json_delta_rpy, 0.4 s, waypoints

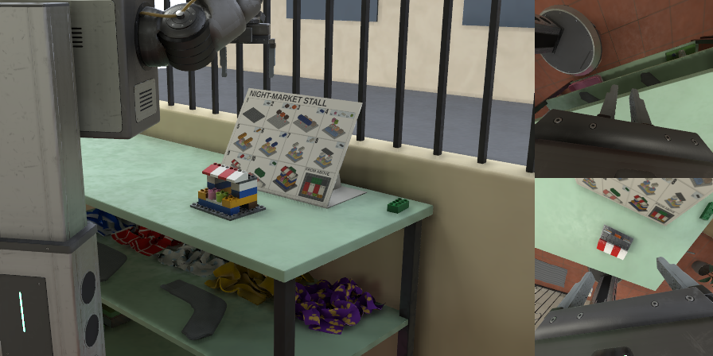R 460 -297 358, 0 0 -100, 6 -100 0, 109. L 410 260 167, 0 0 -100, 91 42 0, 22. Base. Camera -1186 -638 560, 95 17 -27, 17 -98 0

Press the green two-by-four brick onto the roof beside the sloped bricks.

{"right": {"position": {"x": 1.5, "y": -43.3, "z": -30.5}, "rotation": {"roll": 0.0, "pitch": 0.0, "yaw": 25.7}, "grip": 0.68}, "left": {"position": {"x": -0.1, "y": -0.3, "z": 0.3}}}
